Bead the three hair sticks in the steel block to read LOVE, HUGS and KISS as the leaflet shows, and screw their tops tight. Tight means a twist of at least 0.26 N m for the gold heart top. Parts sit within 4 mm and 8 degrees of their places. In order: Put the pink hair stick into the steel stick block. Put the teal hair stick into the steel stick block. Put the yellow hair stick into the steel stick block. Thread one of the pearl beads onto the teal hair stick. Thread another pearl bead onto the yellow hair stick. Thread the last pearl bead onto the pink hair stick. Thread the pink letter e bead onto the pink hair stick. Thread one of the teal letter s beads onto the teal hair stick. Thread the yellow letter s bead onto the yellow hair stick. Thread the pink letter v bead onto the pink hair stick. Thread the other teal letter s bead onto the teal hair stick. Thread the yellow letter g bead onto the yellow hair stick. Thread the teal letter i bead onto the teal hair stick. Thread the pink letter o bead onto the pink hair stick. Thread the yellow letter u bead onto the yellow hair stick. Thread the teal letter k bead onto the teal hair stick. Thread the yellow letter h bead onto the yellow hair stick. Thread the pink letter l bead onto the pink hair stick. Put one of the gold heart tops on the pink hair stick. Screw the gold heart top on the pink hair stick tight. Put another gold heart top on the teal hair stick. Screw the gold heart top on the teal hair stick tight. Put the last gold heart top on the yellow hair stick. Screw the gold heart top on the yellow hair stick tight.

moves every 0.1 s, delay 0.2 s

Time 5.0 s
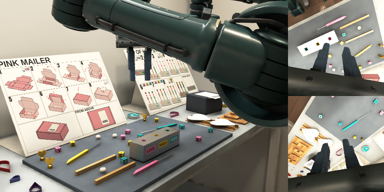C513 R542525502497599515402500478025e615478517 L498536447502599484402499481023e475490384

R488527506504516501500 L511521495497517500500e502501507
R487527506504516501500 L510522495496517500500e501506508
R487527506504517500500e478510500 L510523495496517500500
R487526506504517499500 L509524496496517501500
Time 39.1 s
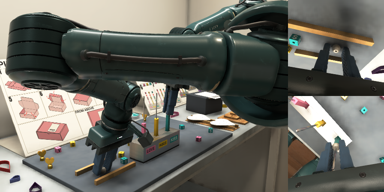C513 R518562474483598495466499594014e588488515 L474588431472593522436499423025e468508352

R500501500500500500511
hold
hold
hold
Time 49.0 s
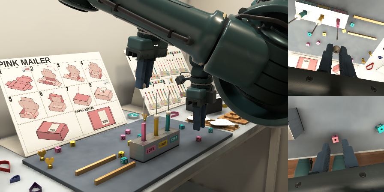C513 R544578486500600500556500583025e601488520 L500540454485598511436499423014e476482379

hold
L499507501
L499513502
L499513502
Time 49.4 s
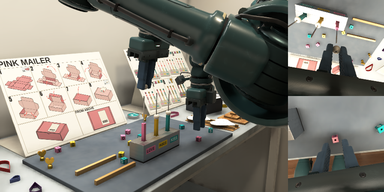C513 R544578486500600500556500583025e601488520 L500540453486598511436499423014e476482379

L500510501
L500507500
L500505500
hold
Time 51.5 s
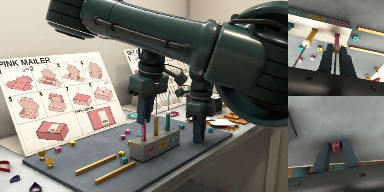C513 R544588486500600500554500584022e599497521 L500564454486598511436499424015e473493383

R500500500500500500495
hold
hold
hold
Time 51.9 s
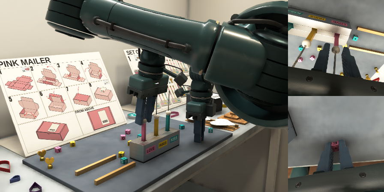C513 R544588486500600501554500584013e599497521 L500564454486598511436499424025e473493382

R497486498 L513497489e501493497
R493472495500501500500 L524494475e500489490
R487464490 L518492462
R481462485500502499500 L504494454
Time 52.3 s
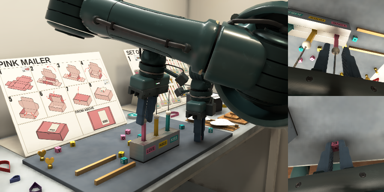C513 R543586485499600500554500584013e599495521 L502563452486598511436499424025e474492382

R477462483500503499500 L485497453
R476463482500502500500 L470500457
R476464482500502500500 L461503464e499511441
R475464482500502500500 L457504470e503512446
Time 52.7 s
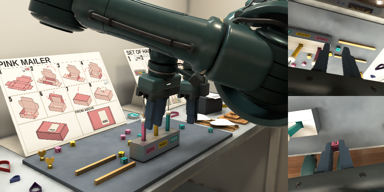C513 R536569479500600500557500582013e594487517 L504561433485598512436500424025e471491366

R475463481500502500500 L454505475500500500500e506513454
R475464481500503500500 L452506479e507513462
R473467480500503500500 L454506483
R471471478500502500500 L460505486
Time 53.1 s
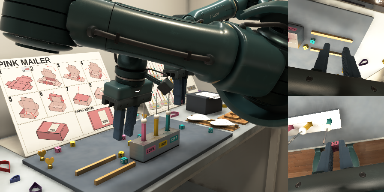C513 R525552471500600500559500581013e586480510 L485562419486598511436500424025e472497341

R467478476500502501500 L476503491
R465488474500503501500
R470499477e472500473
R476506482500501500500
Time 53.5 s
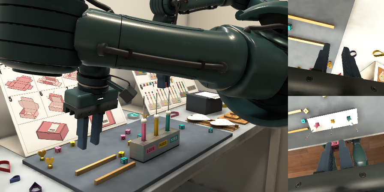C513 R512539461500600500562500578013e575476500 L469564412486598511436499424025e475501332

R486505490500501501500
hold
hold
hold
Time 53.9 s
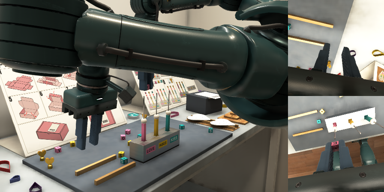C513 R502540453500600500564500577013e565477490 L469564412486598511436499423025e475501332

R499506501500502500500
R498511502500503500500
R499512502500502500500
R500510501
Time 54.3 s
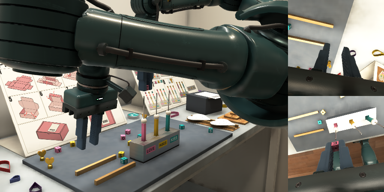C513 R502541453499600500565500576013e566477491 L469564412486598511436499423025e475501332

R500507500
R500504500
hold
hold
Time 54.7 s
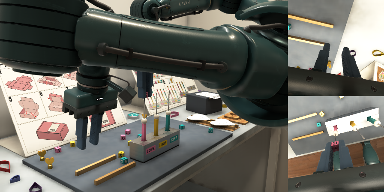C513 R501545453499600500567500574013e565479491 L469564413486598511436499423025e475501332

hold
R500512500
R500524500
R500526499
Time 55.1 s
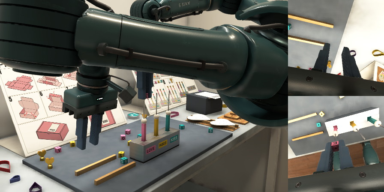C513 R501546453499600500567500574013e565479491 L469564413486598511436499423025e475501332

R500521499
R500516499
R500511500
R500508501
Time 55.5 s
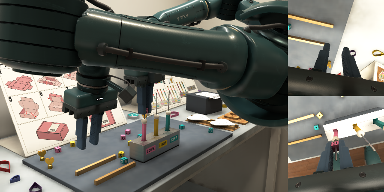C513 R501557453500600500567500574013e563483492 L469564413486598511436499423025e475501332

R500505500500500500514
R500502500500500500512
R500500500
hold
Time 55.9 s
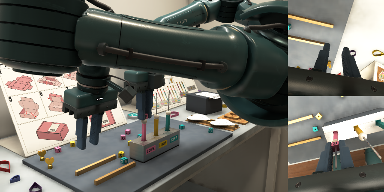C513 R501560453500600500567500574019e562485492 L469564413486598511436499423025e475501332

hold
hold
hold
hold
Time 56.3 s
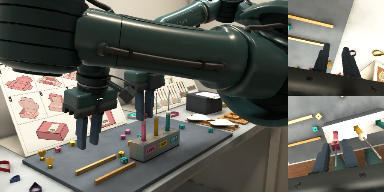C513 R501560453500600501567500574025e562485492 L469564413486598511436499423025e475501332

hold
hold
R512497491 L505505511497501496500
R525494483 L510510522494502493496
R536495489 L513513529491503491500
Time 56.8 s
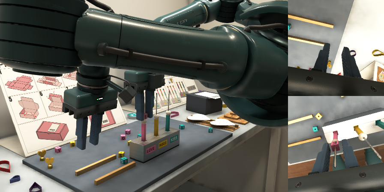C513 R501560453500600500567500574025e562485492 L469564413486598511436499423025e475501332

R542497499 L515514532490503490500
R541500514 L516514534490503489500
R538503528 L516513533490503489500e498503555
R535505534 L516514533490504490500
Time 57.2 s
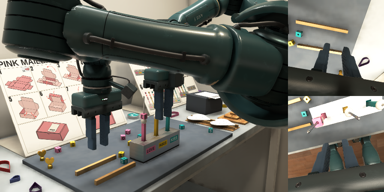C513 R516558449499600501567500574025e569479496 L474570425499600498433498426025e470500352

R533505535e538500526 L515513532490504491500
R532505536e540500523 L514512530491503491500
R532505536500500499500 L512510525493502492500
R533506535 L507506514496501496500
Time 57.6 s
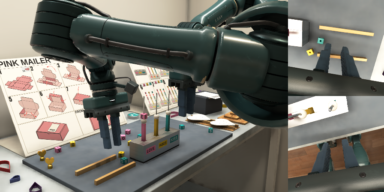C513 R531559463499600500567500574025e585478508 L482576439515597482428498430021e470503376

R532505535
R530504532
R526504528
R515503517
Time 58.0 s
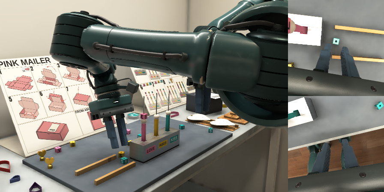C513 R546562479499600500567500574025e605481518 L485579446522594474427498432021e473507387

R505501506
hold
hold
L506504495
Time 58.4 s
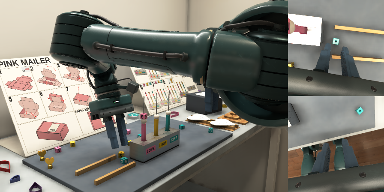C513 R553563487499600500567500574025e616485520 L485579446521594475427498432021e472507387

L512509490500499499500
L509512492
L503512497500499500500
L500513499500499500500
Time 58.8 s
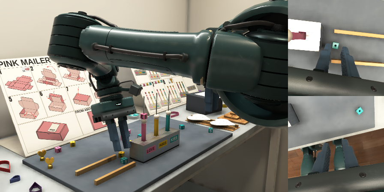C513 R553563487500600501567500574025e615484520 L487581444522594475427499431021e472507385

L500513500
L500510501
L500507500
hold
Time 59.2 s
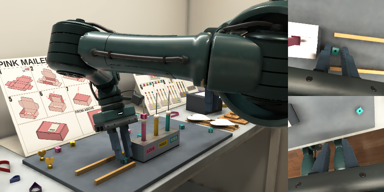C513 R553563487500600501567500574025e615484520 L488586443523594475428499430021e471510385

hold
L500500500500500500488
hold
hold
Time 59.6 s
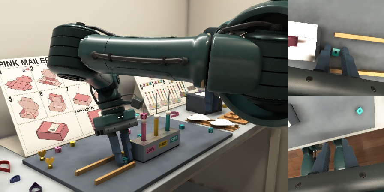C513 R553563487500600501567500574025e615484520 L488588443523594475428499430021e472511385

hold
hold
L500500500500500500495
hold
